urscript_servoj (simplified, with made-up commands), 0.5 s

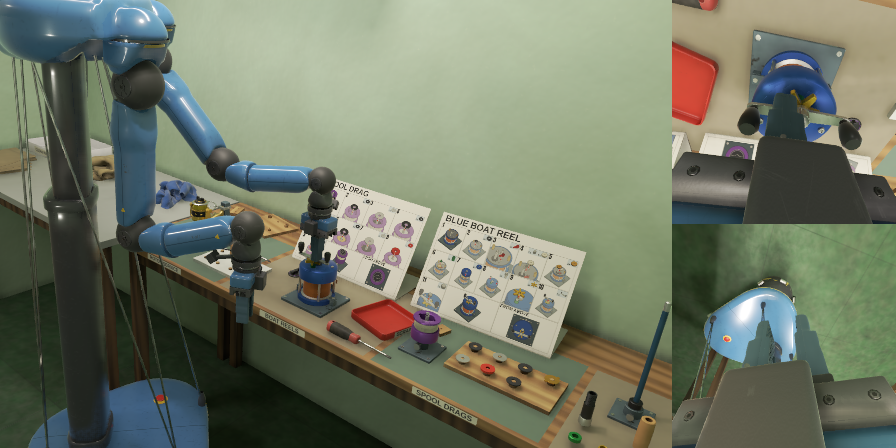R joints 34 -9 121 0 -112 -14, 318 -378 129, 0 0 -100, -35 -94 0, 24. L joints -37 38 62 0 -99 -102, 537 -132 164, 1 0 -100, -65 76 -1, 0. Torso joints 749. Base. Camera 209 -1619 862, 23 90 -36, 97 -21 8
right: servoj([0.5993, -0.1580, 2.1108, -0.0008, -1.9551, -0.2380])
right: rq_move(190)
left: servoj([-0.6534, 0.6616, 1.0839, -0.0041, -1.7356, -1.7849])
left: rq_move(255)
set_torso([0.749])
set_base([0.000, 0.000, 0.0000])

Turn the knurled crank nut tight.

right: servoj([0.5965, -0.1568, 2.1092, -0.0017, -1.9550, -0.2355])
left: servoj([-0.6197, 0.7038, 1.0062, 0.0256, -1.7206, -1.8146])
set_base([0.000, 0.000, -0.0002])
